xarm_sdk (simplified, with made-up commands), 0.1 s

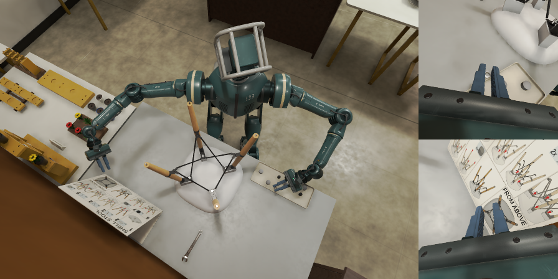R 470 -658 886, 70 29 -66, 66 -62 43, 18. L 480 235 798, 33 -79 -52, -92 -40 2, 12. Base. Camera 751 -20 2003, -40 -9 -91, -9 99 -6
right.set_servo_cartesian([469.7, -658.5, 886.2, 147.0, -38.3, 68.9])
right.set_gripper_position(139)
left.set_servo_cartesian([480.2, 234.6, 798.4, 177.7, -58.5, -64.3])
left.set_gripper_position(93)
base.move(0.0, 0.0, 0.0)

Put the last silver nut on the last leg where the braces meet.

right.set_servo_cartesian([469.6, -658.7, 885.7, 147.0, -38.4, 68.9])
left.set_servo_cartesian([473.4, 178.6, 814.3, 178.3, -58.8, -79.6])
left.set_gripper_position(0)
base.move(-0.2, 0.1, 0.0)
